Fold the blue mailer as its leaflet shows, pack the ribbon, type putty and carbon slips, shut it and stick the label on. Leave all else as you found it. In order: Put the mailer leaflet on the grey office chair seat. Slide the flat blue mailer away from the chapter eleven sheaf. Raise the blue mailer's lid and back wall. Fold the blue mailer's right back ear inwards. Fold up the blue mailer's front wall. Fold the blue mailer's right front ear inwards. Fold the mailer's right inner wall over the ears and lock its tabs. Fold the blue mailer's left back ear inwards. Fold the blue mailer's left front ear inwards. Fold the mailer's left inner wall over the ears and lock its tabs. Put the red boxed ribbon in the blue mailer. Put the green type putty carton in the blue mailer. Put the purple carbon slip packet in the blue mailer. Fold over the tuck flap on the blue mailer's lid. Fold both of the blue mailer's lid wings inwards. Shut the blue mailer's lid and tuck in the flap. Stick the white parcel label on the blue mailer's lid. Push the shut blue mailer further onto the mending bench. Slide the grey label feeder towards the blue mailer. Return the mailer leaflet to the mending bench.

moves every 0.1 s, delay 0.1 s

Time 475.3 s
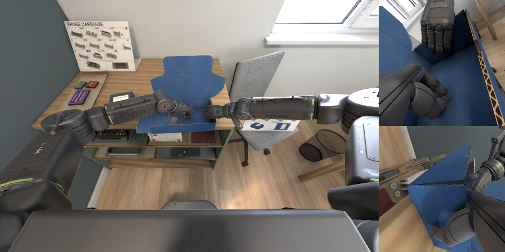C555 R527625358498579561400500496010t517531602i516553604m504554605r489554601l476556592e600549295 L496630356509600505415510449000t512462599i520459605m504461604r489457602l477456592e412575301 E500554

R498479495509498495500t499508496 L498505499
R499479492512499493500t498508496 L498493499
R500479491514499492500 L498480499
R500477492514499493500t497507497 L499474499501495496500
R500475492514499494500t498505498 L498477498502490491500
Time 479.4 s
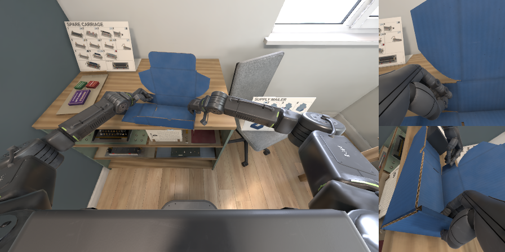C554 R505623358505596529416488553001t500534600i516544601m504551604r490558602l477564592e588575299 L444620382555578529520521404000t512463599i521457606m504461604r489458602l477456592e392583280 E500554

R505507500512484490500
R506506500512484490500l500497500
R506504500513484490500i501490496r500496499l500497500 Li499501500
R507503500513484490500t514528485i501488495
R507501499513483490500t513527485i500486494m500491496l500497500
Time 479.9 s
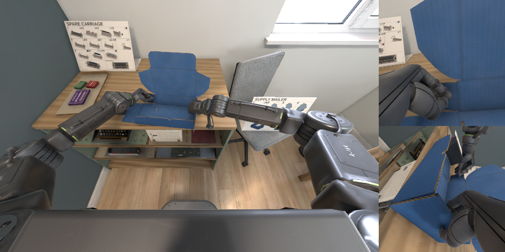C555 R507623358509587548405493530003t504535600i519548603m504552604r490555602l477560591e591573297 L444620382555578529520521404000t512463599i520458606m504461604r489458602l477456592e392583280 E500554

R508499498513483490500 L501499499
R513499498512486491500 Li500501500
R522499498t509530483i497482492m501489496r500499500l500498500
R530499498t508531482i496481492r500497500l500498500e519487490
R534500499
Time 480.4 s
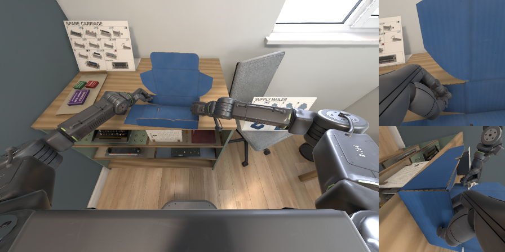C555 R513622358508579561401500513004t506534602i518549603m504550605r490553601l477557592e597569294 L444620381555578529520521404000t512463599i520458606m504461604r489458602l477456592e392582279 E500554

R535500499
R535501499t507532480i497480490r500497499l500498500
R529500499 Li499502500
R518500499
hold
